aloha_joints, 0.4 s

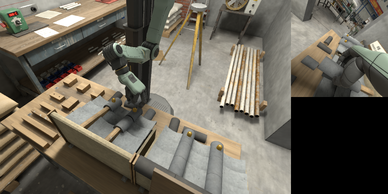R joints 88 21 98 39 -107 -79, 222 -503 205, 0 -15 -99, 100 8 -1, 45, tips 19 22 148, 30 87 150, 8 86 150, -13 51 68. Torso joints 715. Base. Camera 557 -910 788, -38 58 -72, 81 58 3
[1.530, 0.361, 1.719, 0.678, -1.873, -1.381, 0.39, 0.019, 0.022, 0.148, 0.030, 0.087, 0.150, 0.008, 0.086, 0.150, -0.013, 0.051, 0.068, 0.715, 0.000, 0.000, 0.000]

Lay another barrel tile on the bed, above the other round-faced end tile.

[1.648, 0.534, 1.461, 0.701, -1.830, -1.592, 0.26, 0.020, 0.042, 0.145, 0.029, 0.077, 0.148, 0.007, 0.076, 0.147, -0.013, 0.051, 0.068, 0.715, 0.000, 0.000, 0.000]
